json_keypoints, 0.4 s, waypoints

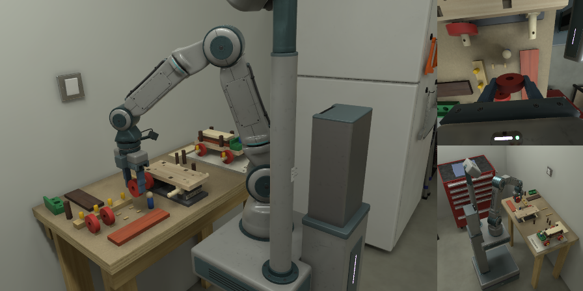R 407 207 104, 0 0 -100, -100 1 0, 56. Base. Camera -415 743 575, 62 -71 -35, -76 -64 -5
{"arm": {"points": [406.7, 206.4, 224.1, 445.0, 206.2, 104.2, 369.2, 206.8, 103.9]}, "base": [0.0, 0.0, 0.000]}

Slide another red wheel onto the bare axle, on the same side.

{"arm": {"points": [356.3, 150.2, 203.9, 389.6, 150.0, 84.0, 323.7, 150.5, 83.8]}}
